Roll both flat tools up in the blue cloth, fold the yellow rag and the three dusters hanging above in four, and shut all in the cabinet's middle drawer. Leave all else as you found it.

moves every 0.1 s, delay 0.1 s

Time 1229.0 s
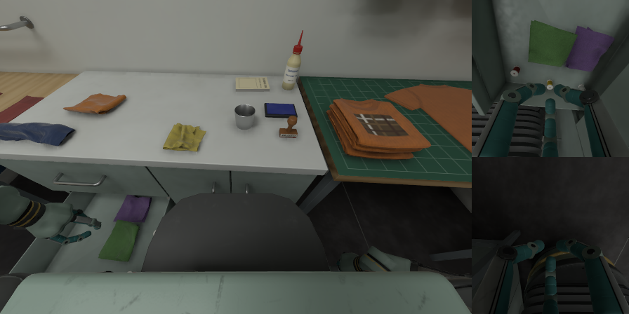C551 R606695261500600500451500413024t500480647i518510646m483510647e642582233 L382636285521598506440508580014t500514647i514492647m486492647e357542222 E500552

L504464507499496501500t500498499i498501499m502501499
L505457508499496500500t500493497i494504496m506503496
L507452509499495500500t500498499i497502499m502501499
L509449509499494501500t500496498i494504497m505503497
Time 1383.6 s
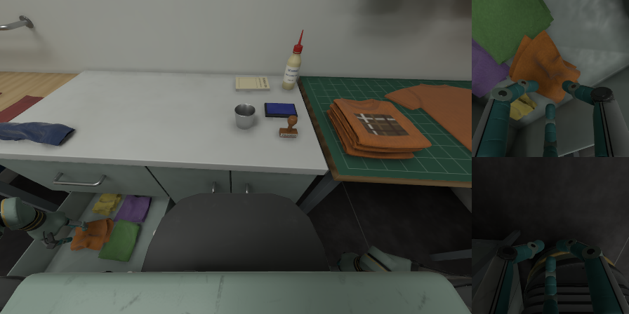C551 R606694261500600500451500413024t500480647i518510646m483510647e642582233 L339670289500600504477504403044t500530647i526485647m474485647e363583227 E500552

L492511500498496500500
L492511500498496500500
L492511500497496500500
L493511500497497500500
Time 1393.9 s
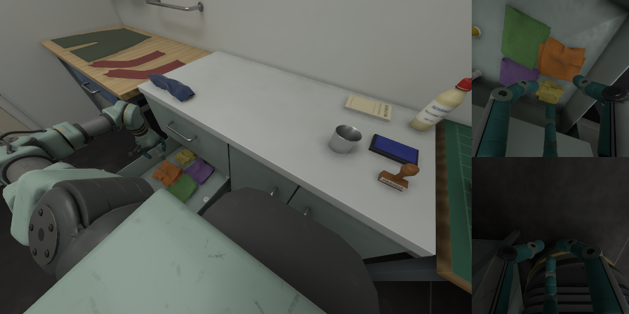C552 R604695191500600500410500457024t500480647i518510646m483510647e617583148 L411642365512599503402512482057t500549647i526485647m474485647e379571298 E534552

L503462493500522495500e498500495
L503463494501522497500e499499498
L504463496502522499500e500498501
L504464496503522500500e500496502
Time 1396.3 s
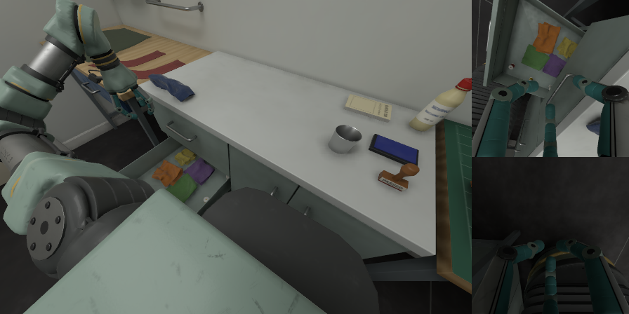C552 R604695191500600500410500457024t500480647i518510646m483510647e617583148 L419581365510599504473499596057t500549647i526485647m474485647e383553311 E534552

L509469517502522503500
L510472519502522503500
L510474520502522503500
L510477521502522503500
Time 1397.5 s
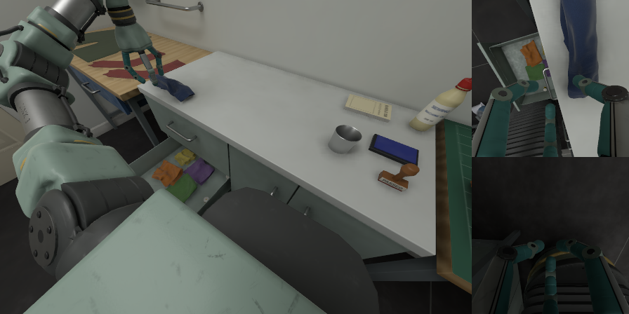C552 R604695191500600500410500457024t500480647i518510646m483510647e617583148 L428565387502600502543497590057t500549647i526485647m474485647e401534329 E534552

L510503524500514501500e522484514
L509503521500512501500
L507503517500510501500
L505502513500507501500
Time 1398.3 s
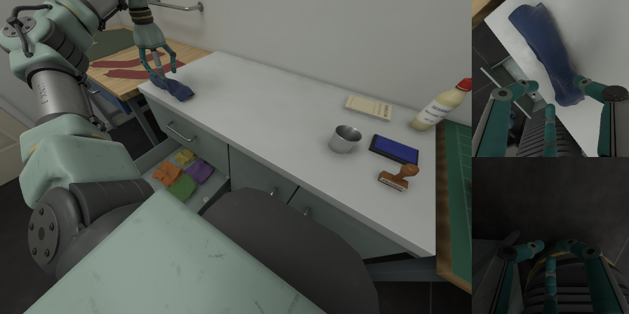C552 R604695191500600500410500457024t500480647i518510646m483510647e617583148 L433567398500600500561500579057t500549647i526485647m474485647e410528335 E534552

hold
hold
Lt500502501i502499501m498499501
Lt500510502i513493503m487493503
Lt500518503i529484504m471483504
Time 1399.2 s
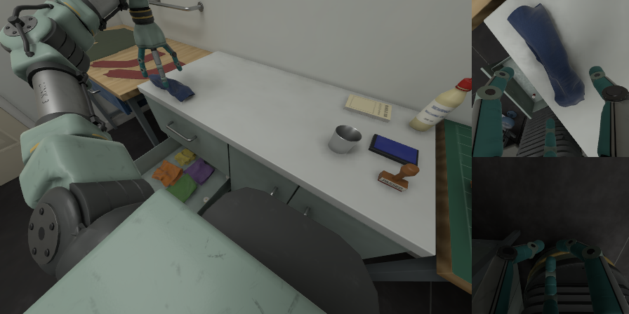C552 R604695191500600500410500457024t500480647i518510646m483510647e617583148 L433567398500600500561500579142t500579647i568461648m431461648e410528335 E534552

hold
hold
Lt500499500
L500499499t500488500i493504500m508504500e501496499
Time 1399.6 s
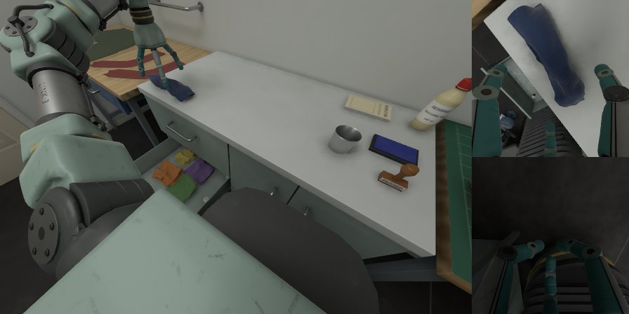C552 R604695191500600500410500457024t500480647i518510646m483510647e617583148 L433567398500600500561500579142t500583646i571459647m429459647e410528335 E534552

L500501500t500487500i490506500m511506500e501497499
L500503501t500489500i491505500m510505500e502496500
L500505502t500493500i491505499m509505499e502499501
L500507503t500494500i491505500m510505500e502500501
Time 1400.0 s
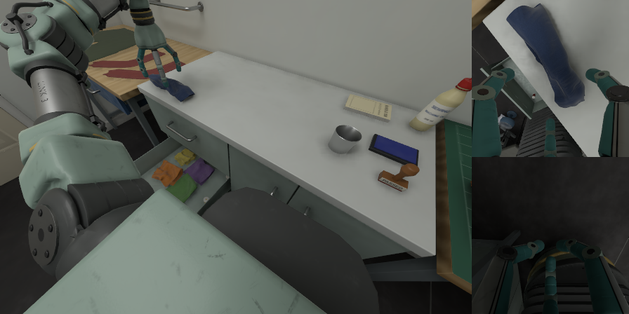C552 R604695191500600500410500457024t500480647i518510646m483510647e617583148 L433568399500600500561500579119t500568647i559466647m442466647e410527335 E534552

L501508503t500495500i491505500m510506500
L501509502t500494500i496502500m504503500
L501509502t500493500i497502500m503502500
L500509502t500500501i497502500m503502500
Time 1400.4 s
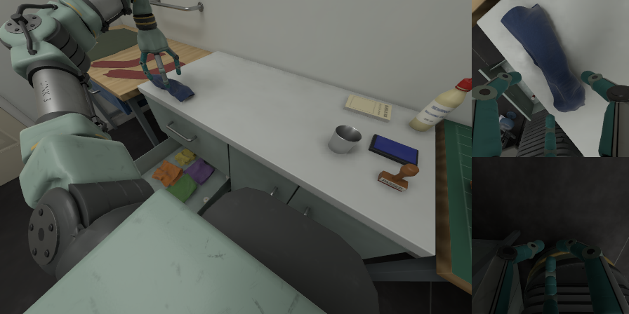C552 R604696191500600500410500457024t500480647i518510646m483510647e617583148 L433572400500600500561500579102t500560647i551470647m450471647e410528336 E534552

L500510501t500494500i485509499m516509499
L500510501t500497500i498501500m501500500
L500510500t500498499i499500500m499499500
L500509500t500500499i506497500m493496500e499503499
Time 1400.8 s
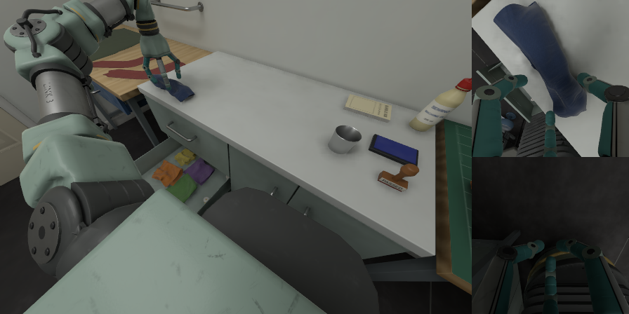C552 R604696191500600500410500457024t500480647i518510646m483510647e617583148 L433575400500600500561500579089t500556647i544475647m457475647e410529336 E534552

L500509499e499501499
L500509499e499501499
L500510499i501499500e499501499
L500510499e499501499
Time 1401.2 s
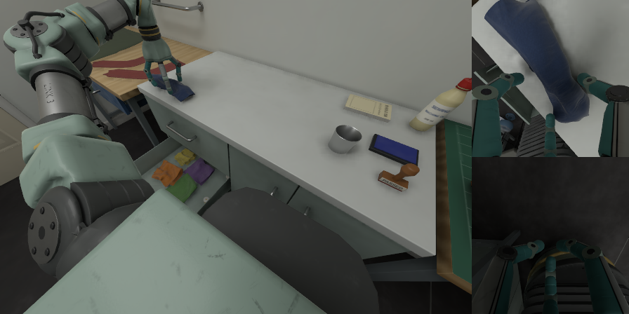C552 R604695191500600500410500457024t500480647i518510646m483510647e617583148 L433578401500600500561500579095t500556646i548473647m452472647e410530336 E534552

L500509499
L500507499
L499505499
hold
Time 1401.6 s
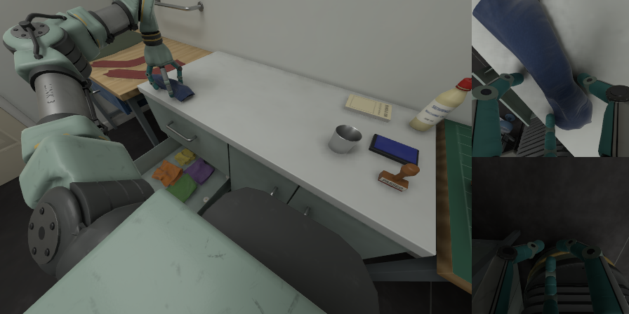C552 R604695191500600500410500457024t500480647i518510646m483510647e617583148 L434582401500600500561500579096t500556646i548472647m452472646e409531335 E534552

hold
L500499499
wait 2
L500499500t500491501i493504500m507504500
L501499500t500497500i497502500m504502500
L501499501t500489500i485509499m515509499
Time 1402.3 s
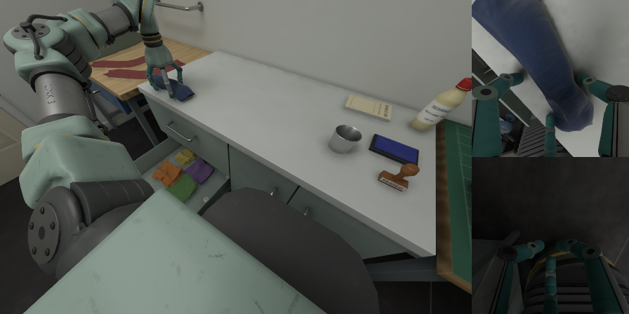C552 R604695191500600500410500457024t500480647i518510646m483510647e617583148 L433582401500600500561500579089t500552647i546473647m455474647e409531336 E534552

L502500501t500478496i473516494m527516494
Lt500470493i464521488m535520488
L502499501t500479494i477513492m522512491
L501499501t500496497i498501498m501501497
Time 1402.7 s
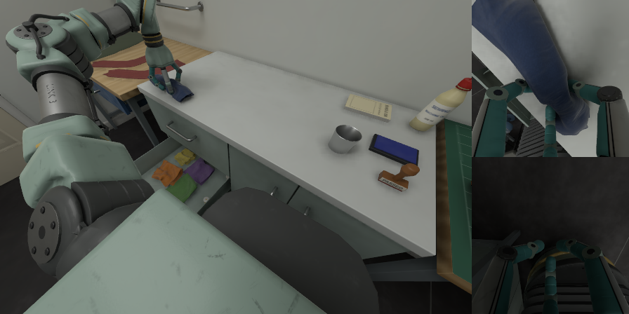C552 R604695191500600500410500457024t500480647i518510646m483510647e617583148 L434582401500600500561500579030t500529643i517489640m484489640e410531336 E534552

L501498501t500493493i497504487m503504488
Lt500490487i499503489m500503490
Lt500491489i501502493m499502494
L500498499t500493493i504500499m496501500
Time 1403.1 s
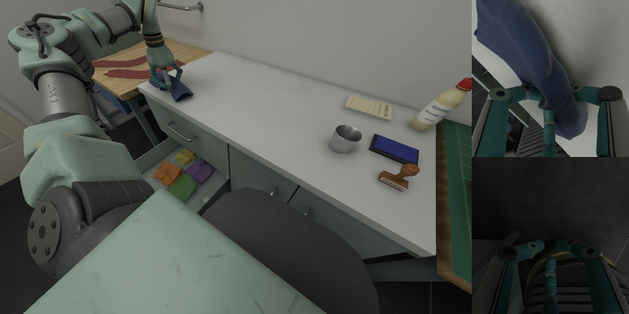C552 R604695191500600500410500457024t500480647i518510646m483510647e617583148 L434582402500600500561500579027t500528636i515489631m486489630e411530336 E534552

Lt500495496i504501501m496501501
Lt500496497i504501501m496501501
Lt500494498i501502501m499503501
hold
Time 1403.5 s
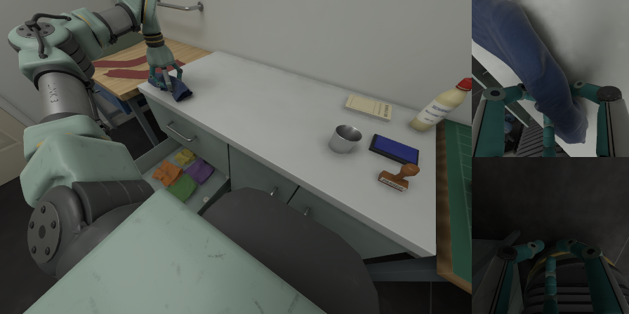C552 R604695191500600500410500457024t500480647i518510646m483510647e617583148 L434582402500600500561500579031t500527633i518487632m483487631e411530336 E534552

Lt500495499m500503500
Li500502500
Li501502500
hold
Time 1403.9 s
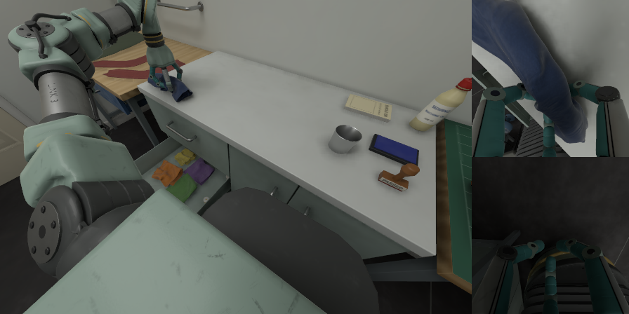C552 R604695191500600500410500457024t500480647i518510646m483510647e617583148 L434582402500600500561500579031t500526635i518487632m482487632e411530336 E534552

Lt500494497i499503499m501504499
Lt500492496i496505497m504505497
Lt500489494i492507495m508507495
Li492507495m508508495
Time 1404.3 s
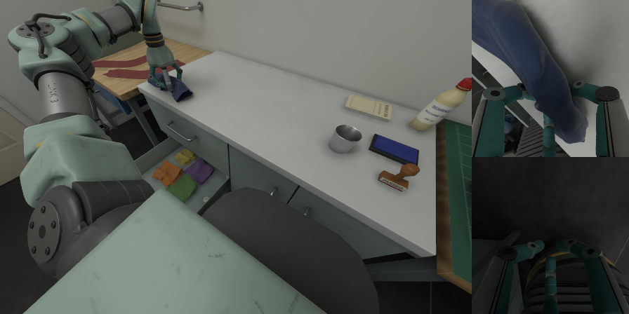C552 R604695191500600500410500457024t500480647i518510646m483510647e617583148 L434582402500600500561500579030t500526634i518487632m483487632e411530336 E534552

hold
hold
Li497506497m503506497
Lt500489495i497506498
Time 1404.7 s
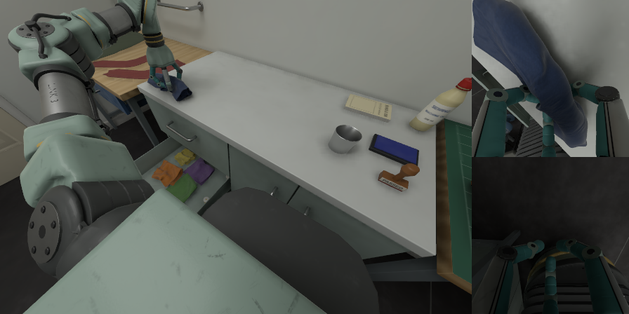C552 R604695191500600500410500457024t500480647i518510646m483510647e617583148 L434582402500600500561500579025t500526634i514488631m487488631e411530336 E534552

Lt500490495i498505498m502506498
Li499505499m501505499
Lt500491496
Li500504499m500505499
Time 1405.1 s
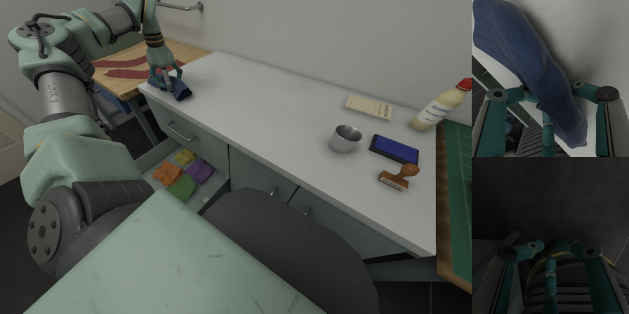C552 R604695191500600500410500457024t500480647i518510646m483510647e617583148 L434582402500600500561500579026t500526635i514487631m487488631e411530336 E534552

Lt500492496i500504499m499504499
Li501504500m499504500
Lt500493497
Lm499504500
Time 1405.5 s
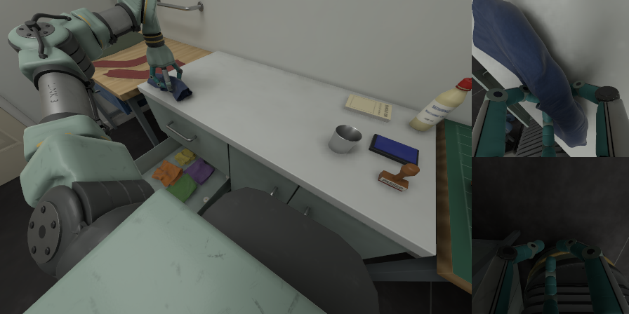C552 R604695191500600500410500457024t500480647i518510646m483510647e617583148 L434582402500600500561500579026t500526635i514487631m486487631e411530336 E534552

Li502504500m499504500
Lm498504500
Li502503500
hold
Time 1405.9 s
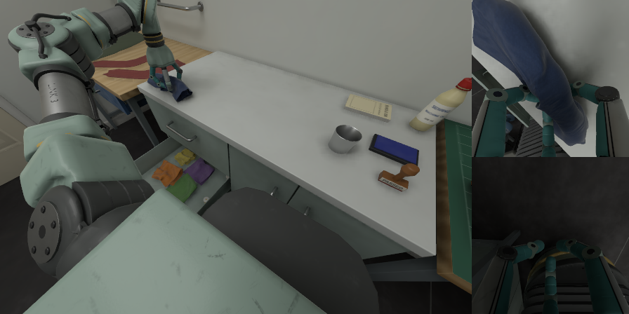C552 R604695191500600500410500457024t500480647i518510646m483510647e617583148 L434582402500600500561500579027t500526635i515487632m486487632e411530336 E534552

hold
L500498499
Li500504499m500504499
L500497499
L500495499
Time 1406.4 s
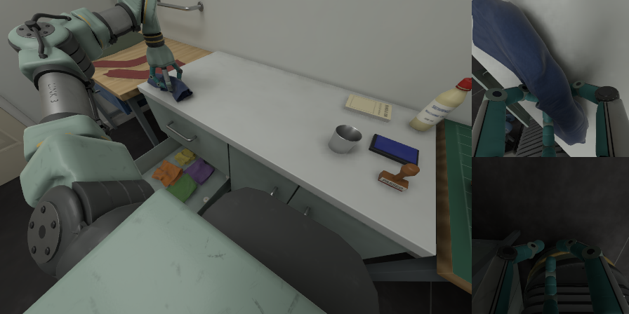C552 R604695191500600500410500457024t500480647i518510646m483510647e617583148 L434582402500600500561500579028t500526635i516487632m485487632e411530336 E534552

L500492499
L500489499t500492496m500505499
L500487499
L500486498
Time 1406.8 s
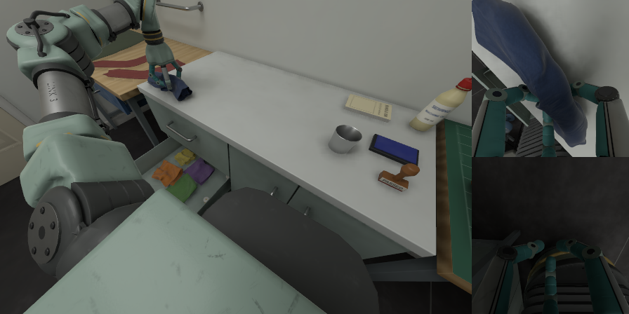C552 R604695191500600500410500457024t500480647i518510646m483510647e617583148 L434580402500600500561500579028t500526635i516487632m485487632e411529336 E534552

L500485498i499505499m501505499
L500485499
L500485499
L500486499
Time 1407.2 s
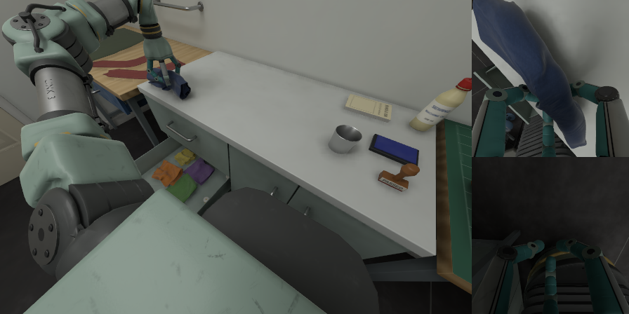C552 R604695191500600500410500457024t500480647i518510646m483510647e617583148 L434576402500600500561500579028t500526635i516487632m485487632e412527336 E534552

L500487499
L500489499i500504499m500505499
L500491499
Lt500493497m500504499
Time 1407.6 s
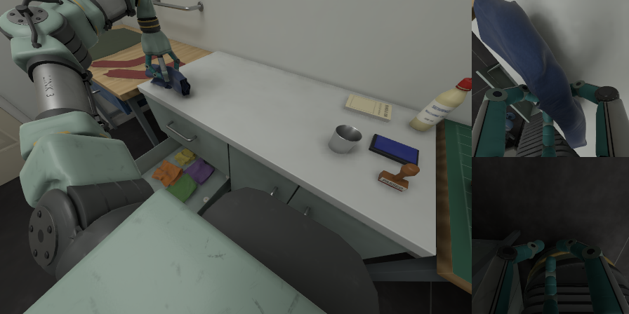C552 R604695191500600500410500457024t500480647i518510646m483510647e617583148 L434572402500600500561500579028t500526635i516487632m485487632e413525336 E534552

hold
hold
hold
hold
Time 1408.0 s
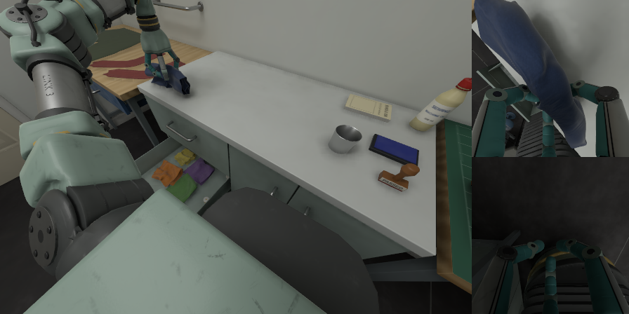C552 R604695191500600500410500457024t500480647i518510646m483510647e617583148 L434572402500600500561500579028t500526635i516487632m485487632e413525336 E534552

L500496499501500500500t500492496i499505498m501505498
L500494498t500490495i496506497m504507497
L499491498t500488494i494508495m506508495
L499489498
L499488498m506508495
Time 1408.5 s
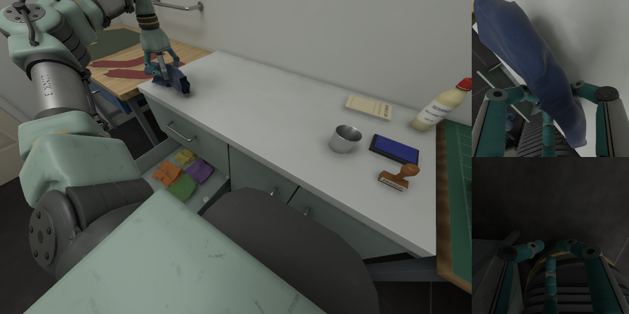C552 R604695191500600500410500457024t500480647i518510646m483510647e617583148 L434571402500600501561499579026t500525635i514488631m487488631e413524336 E534552

L499487498
L499487497t500487493i495507496
L499487497
L499487498
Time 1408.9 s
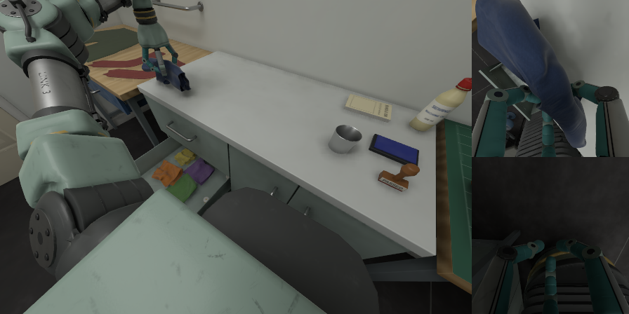C552 R604695191500600500410500457024t500480647i518510646m483510647e617583148 L434567401500600501561499579025t500525635i513487631m488488631e414522335 E534552

L499487498
L499487498
L499487498
L499487498
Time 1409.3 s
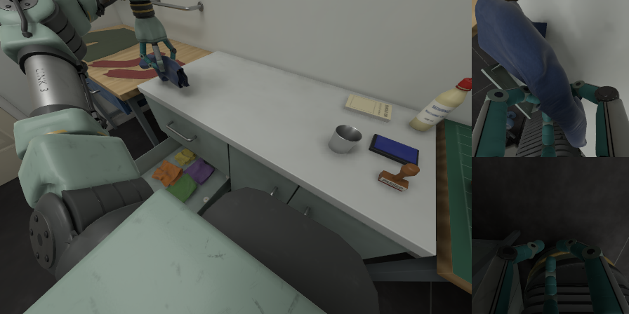C552 R604695191500600500410500457024t500480647i518510646m483510647e617583148 L434563401500600501561500579024t500525635i513487631m488488631e415519335 E534552

L499487498
L499489498
L500492498
hold
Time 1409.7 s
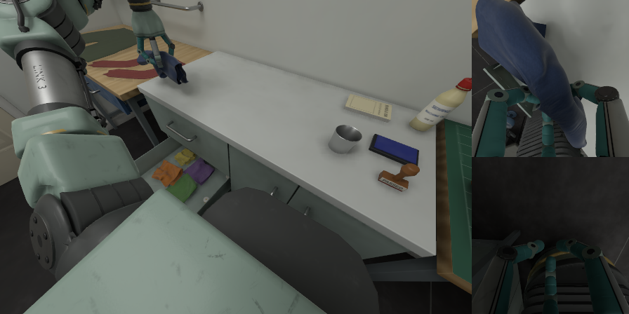C552 R604695191500600500410500457024t500480647i518510646m483510647e617583148 L433560401500600501561500579024t500525635i513487631m488488631e415518335 E534552

hold
hold
hold
hold
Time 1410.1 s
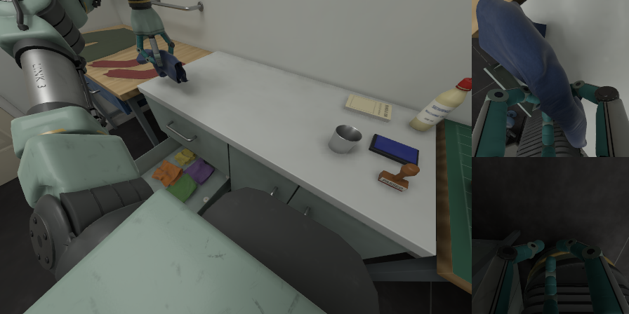C552 R604695191500600500410500457024t500480647i518510646m483510647e617583148 L434559401500600501561500579024t500525635i513487631m488488631e416517335 E534552

hold
L499497498
L498497496
L496497494
L495497491
L493497489
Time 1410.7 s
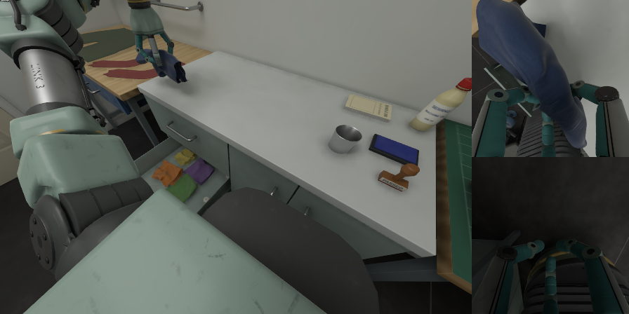C552 R604695191500600500410500457024t500480647i518510646m483510647e617583148 L433559400500600501561499579024t500525635i513487631m488488631e414517334 E534552

L491496486501500499500
L490496484
L489496482
L488497480e479510488
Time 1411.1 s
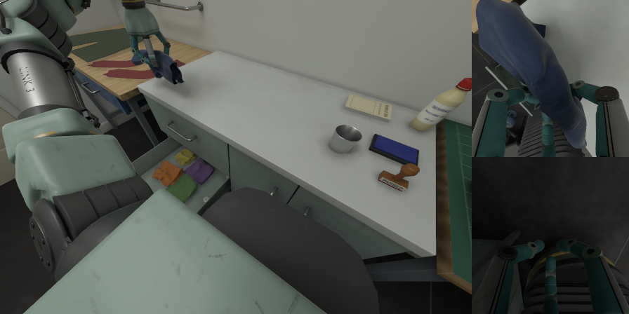C552 R604695191500600500410500457024t500480647i518510646m483510647e617583148 L430558396501600502561498579024t500525635i513487631m488488631e408518330 E534552

L487497478
L486497477501500499500
L485498476
L485498475
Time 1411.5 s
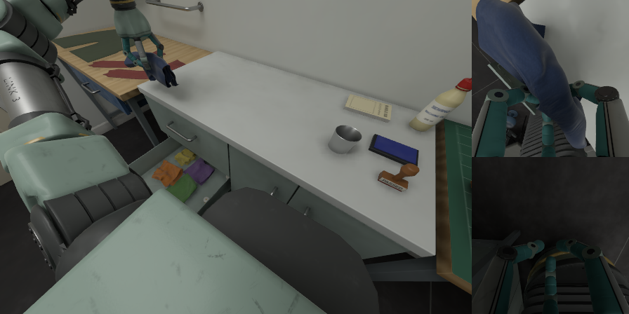C552 R604695191500600500410500457024t500480647i518510646m483510647e617583148 L426558389502600502561497579024t500525635i513487631m488488631e400523325 E534552

L485499475
L485501474
L485503474e481512484
L485506474499500501500e481513482
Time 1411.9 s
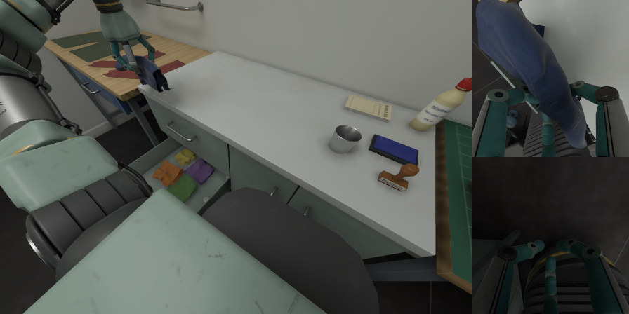C552 R604695191500600500410500457024t500480647i518510646m483510647e617583148 L422558382502600503561497579024t500525635i513487631m488488631e395526322 E534552

L485509474e482514483
L486512475e483517485
L487513477499500501500e484517485
L489514478e485515484
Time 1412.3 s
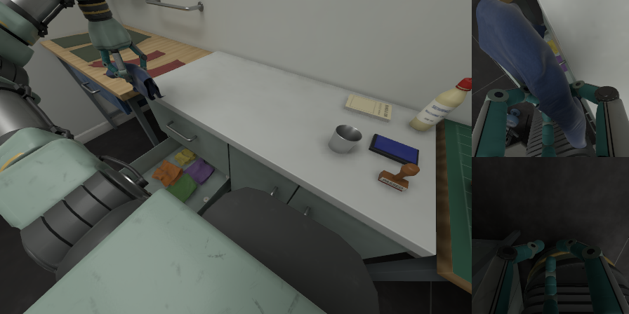C552 R604695191500600500410500457024t500480647i518510646m483510647e617582148 L417562374501600502561498579024t500525635i513487631m488488631e387532315 E534552

L489514479e486510483
L489516479499500500500e486506481
L488517479e485503477
L488519479498499501500
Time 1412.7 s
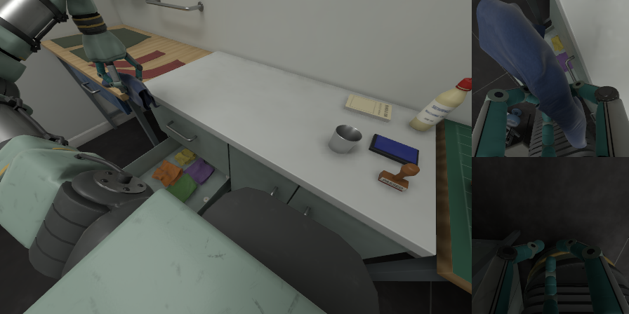C552 R604695191500600500410500457024t500480647i518510646m483510647e617582148 L414567367501600501562499579024t500525635i513487631m488488631e383535308 E534552

L489520479
L490520480
L491520481499500501500
L491520482498500501500
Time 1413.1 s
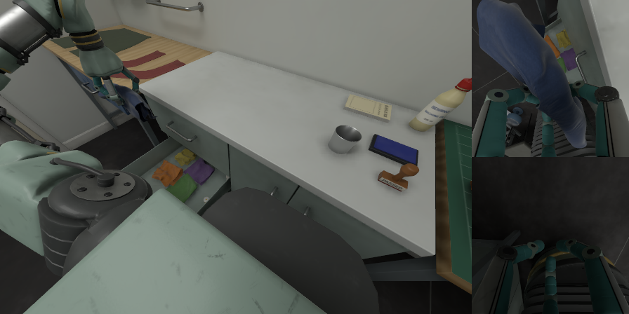C552 R604696191500600500410500457024t500480647i518510646m483510647e617583148 L411574361500600500561500579024t500525635i513487631m488488631e379536301 E534552

L492521483
L492522484498500501500
L493523485
L493524485499500501500
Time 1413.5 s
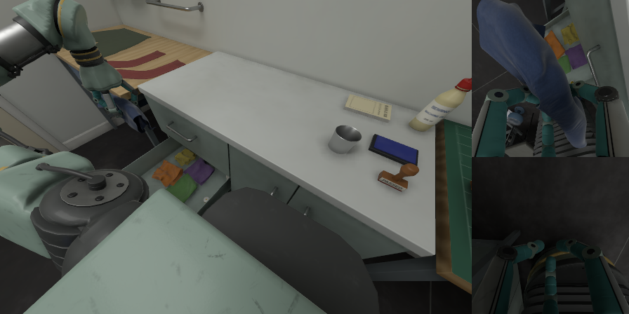C552 R604695191500600500410500457024t500480647i518510646m483510647e617583148 L408580357499600498561502579024t500525635i513487631m488488631e377536297 E534552

L494524485499500501500
L493525486499500501500
L494526486498500501500
L494526487
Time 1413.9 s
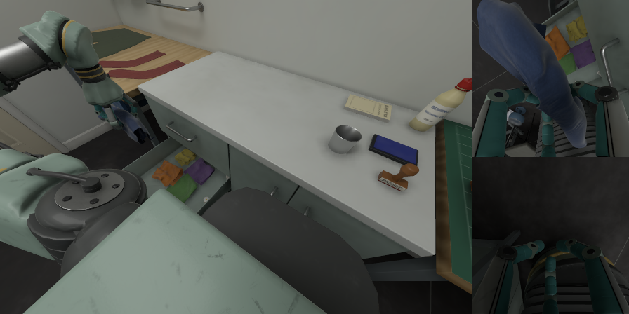C552 R604695191500600500410500457024t500480647i518510646m483510647e617583148 L406590352497600497561504579024t500525635i513487631m488488631e374538291 E534552

L494527487498500501500e496508491
L494527487499500501500
L494527487499500501500
L493527488499500501500
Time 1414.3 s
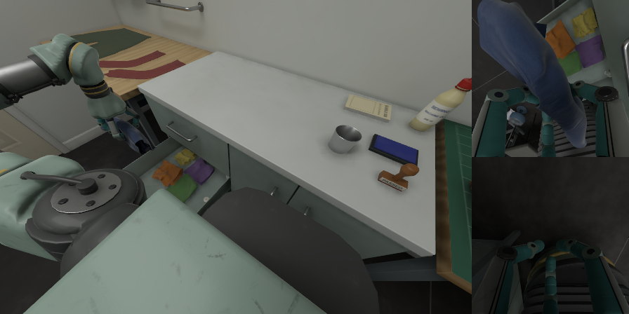C552 R604695191500600500410500457024t500480647i518510646m483510647e617583148 L404599348496600495561507579024t500525635i513487631m488488631e373540288 E534552

L494527488499500501500
L494528489499500502500
L493527489499500502500
L493527489498500502500
